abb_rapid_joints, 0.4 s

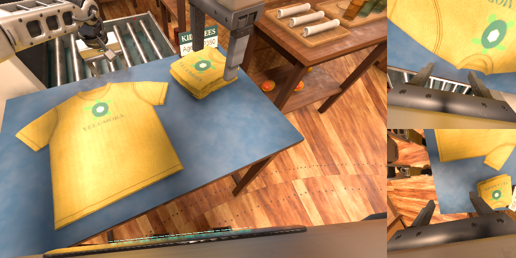R joints 137 22 -118 107 -50 74 -49, 369 -62 296, 0 0 -100, 89 45 0, 83. L joints 85 21 -100 45 -92 71 -133, 634 234 77, 16 7 -98, -38 93 0, 83. Torso joints 439. Base. Head -5 57. Camera 110 -6 478, 54 -5 -84, -9 -100 0
T_ROB_R: MoveAbsJ [136.7,21.7,-117.8,106.9,-49.7,74.3,-48.5], vmax, fine, tool0;
T_ROB_R: g_MoveTo 82.7;
T_ROB_L: MoveAbsJ [84.5,21.4,-100.3,44.6,-92.4,70.8,-132.7], vmax, fine, tool0;
T_ROB_L: g_MoveTo 83.0;
Set_torso [438.9];
Set_base [0.0,0.0,0.0];
Set_head [-5.0,57.1];

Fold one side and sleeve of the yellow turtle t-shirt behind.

T_ROB_R: MoveAbsJ [136.7,14.6,-121.9,108.3,-48.2,65.4,-28.2], vmax, fine, tool0;
T_ROB_R: g_MoveTo 76.7;
T_ROB_L: MoveAbsJ [83.9,21.1,-100.3,43.9,-92.5,70.2,-132.9], vmax, fine, tool0;
T_ROB_L: g_MoveTo 77.0;
Set_head [-5.0,57.0];
